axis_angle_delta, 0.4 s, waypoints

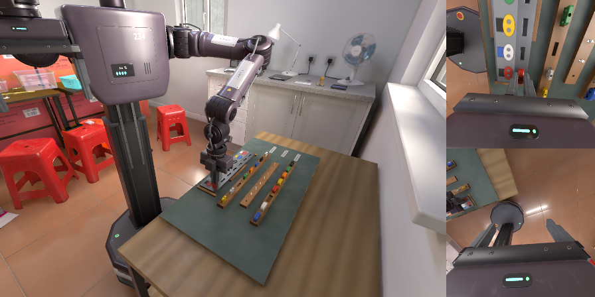R 371 -240 423, 0 0 -100, 0 -100 0, 110. L 397 134 51, 0 0 -100, 97 26 0, 11. Base. Camera 841 -243 536, -64 58 -50, 66 75 3

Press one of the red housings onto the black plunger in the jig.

right position: 0.4 0.0 -0.1; rotation: -0.25 0.97 0.04 0.2
left position: 0.2 0.1 -0.1; rotation: -0.43 0.78 0.45 0.2; gripper: 0.0
base: 0.0 0.0 0.0
